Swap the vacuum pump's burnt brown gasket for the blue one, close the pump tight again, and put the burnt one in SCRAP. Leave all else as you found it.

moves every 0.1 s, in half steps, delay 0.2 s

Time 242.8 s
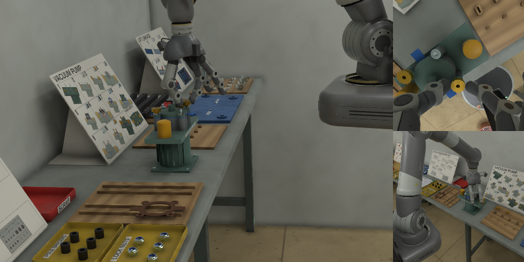C515 R487584650500600500570500571025t500474676i530613666m500522677r470612666e567461626

R500498500500398500500i500507494m500501501r500507494
R500498500499398498500
R500500500499400498500i500504496r500504496
R498500501500398500500i500503497r500504497
R497500499500398500500
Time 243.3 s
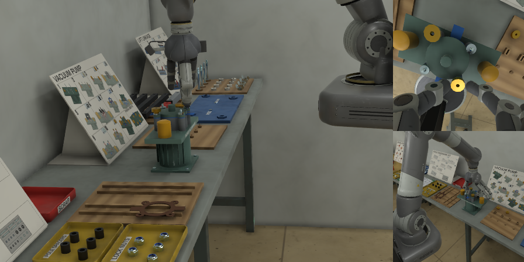C515 R487583650500600500479500598026t500474676i530621660m500523678r470620660e568461631

R500500500500398500500
R500500500500398500500i500501499
R500500500500398500500
R500500500499400498500
R500500500499400498500
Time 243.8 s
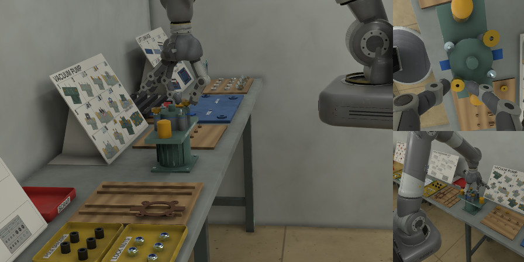C515 R487583650500600500406500535026t500474676i530624657m500523678r470624657e568461635

R499502498500398500500
R501502497500398500500i500501500
R502500499500398500500
R501500502500400500500
R501502502500400500500
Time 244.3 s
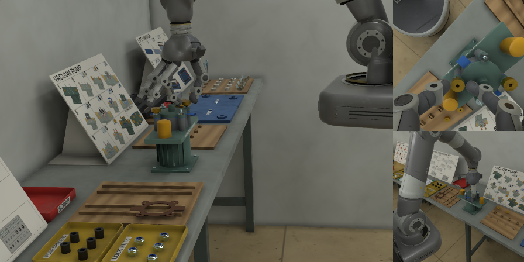C515 R487584650500600500420500440026t500474676i530625657m500523678r470624657e569461639

R502502499500400500500
R500502500500398500500
R500502500500398500500
R501502502500400500500t500505500m500494500
R503502501500398500500
